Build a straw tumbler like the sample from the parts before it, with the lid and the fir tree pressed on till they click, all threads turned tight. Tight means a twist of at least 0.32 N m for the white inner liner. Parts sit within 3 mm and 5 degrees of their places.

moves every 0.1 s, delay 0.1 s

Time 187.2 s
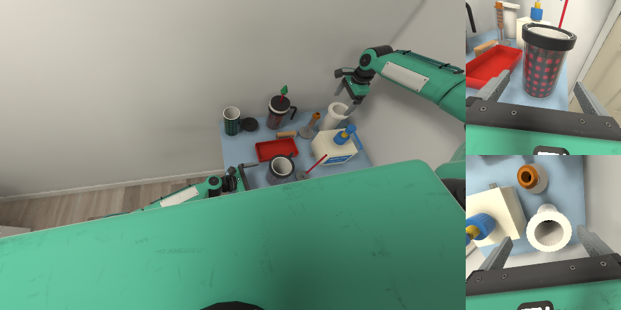C562 R622650393500600500490500599110e640570304 L531678319595518527528500404110e404642255

R506507500500494499500
hold
hold
hold
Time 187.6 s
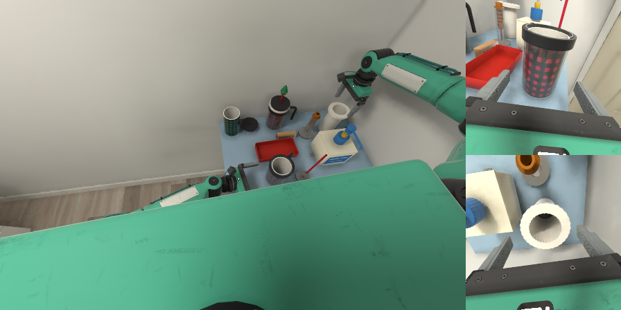C562 R625652394501600499482501598110e639571305 L531678319595518527528500404110e404642255

hold
hold
R498498499
hold
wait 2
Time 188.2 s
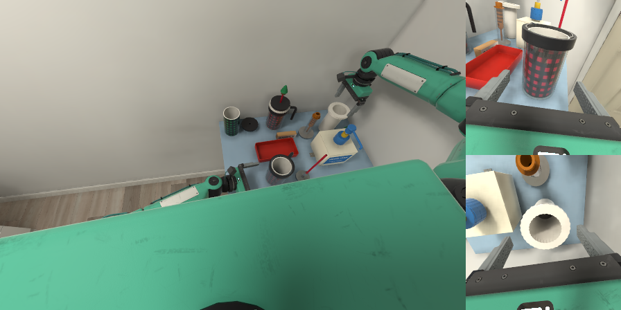C562 R624652394501600500482501598110e639571305 L531678319595518527528500404110e404642255

R500508500 L508501502
R502518501501500501500 L517502505
R502522501 L524503507
R501519500500500500500 L527504508
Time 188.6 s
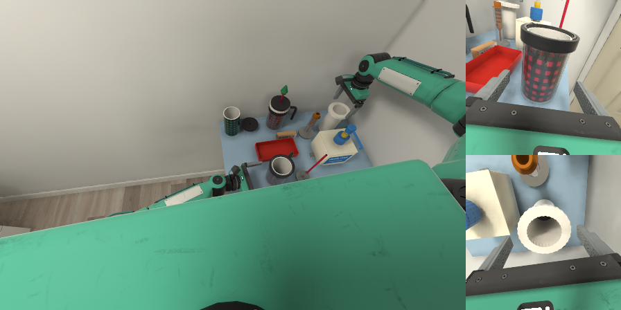C562 R625659395500600500482500598110e637574306 L538679321595517527527500404110e410643257

R499511499 L527503507
L524503506
L519503505
L516502503
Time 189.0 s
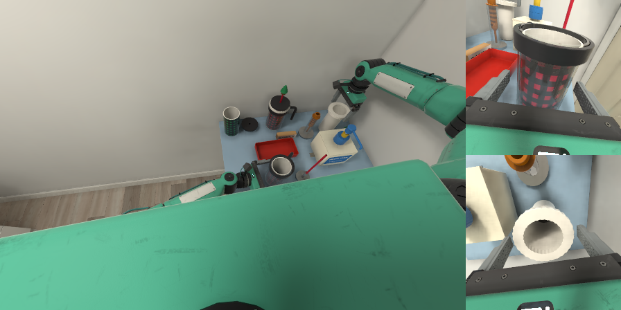C562 R625662395500600500482500598110e636575307 L547680323595517527527500404110e419645259

L509501502
hold
L499499499
hold
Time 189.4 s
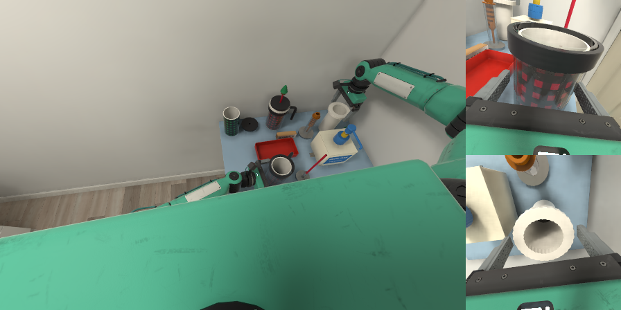C562 R625662395500600500482500598110e636575307 L551681324595517527527500404110e424645260

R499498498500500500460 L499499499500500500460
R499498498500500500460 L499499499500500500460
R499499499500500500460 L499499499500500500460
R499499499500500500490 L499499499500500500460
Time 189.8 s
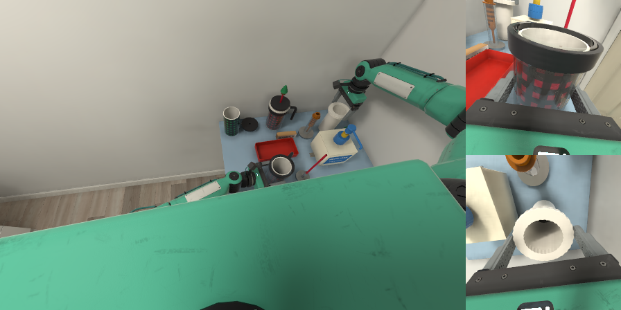C562 R625662395500600500482500598099e636575307 L551681324595518527528500404089e423645260

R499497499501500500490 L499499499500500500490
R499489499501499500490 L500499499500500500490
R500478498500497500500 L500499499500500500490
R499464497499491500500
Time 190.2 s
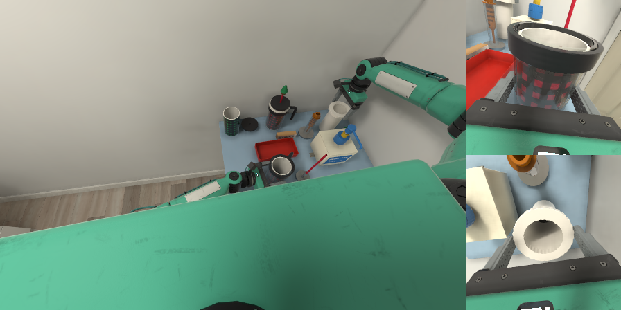C562 R625659395500600500481500598099e637575306 L551681324595518527528500404089e423645260

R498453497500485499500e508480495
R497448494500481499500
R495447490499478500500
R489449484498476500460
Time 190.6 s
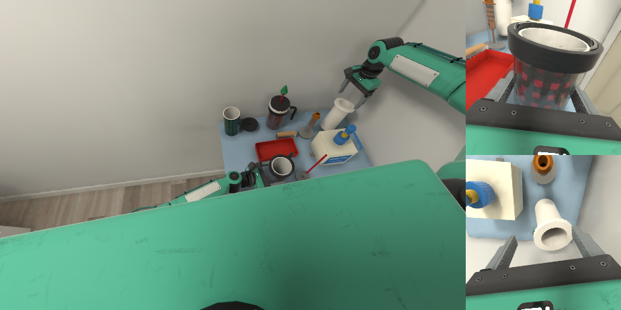C562 R624640393501600500459500591088e641567303 L551681324595518527528500404089e424645260

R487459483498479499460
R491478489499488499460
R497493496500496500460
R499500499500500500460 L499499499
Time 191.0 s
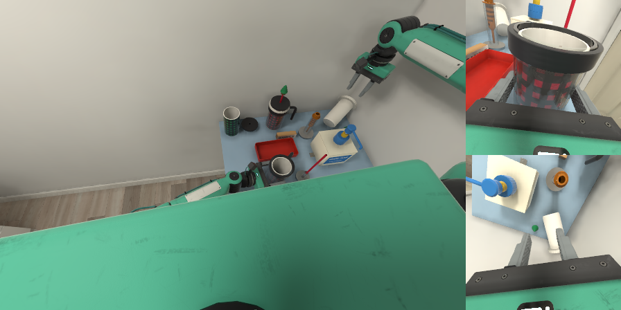C562 R621627388502600499438502579032e644562299 L551681325595518527528500404089e424645261

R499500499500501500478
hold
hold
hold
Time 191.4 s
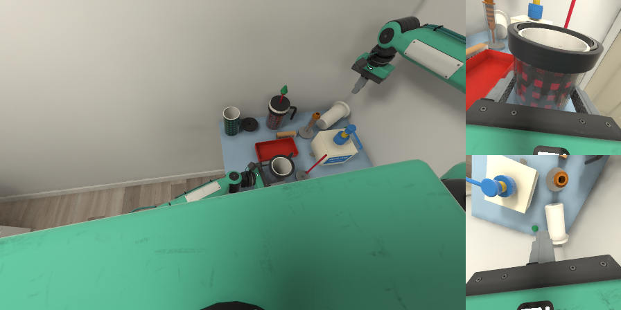C562 R621627388502600499439502579000e644562299 L551681324595518527527500404089e424645260

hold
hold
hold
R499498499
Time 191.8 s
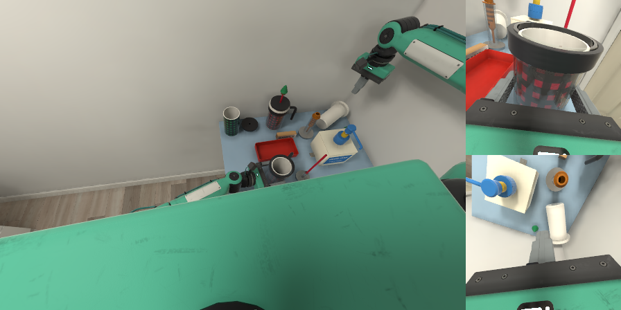C562 R621627388502600499439502579000e644562299 L551681324595518527528500404089e424645260

R499499499500500500540
R500506502500500500540
R502515506501500500540
R504526511501500499540
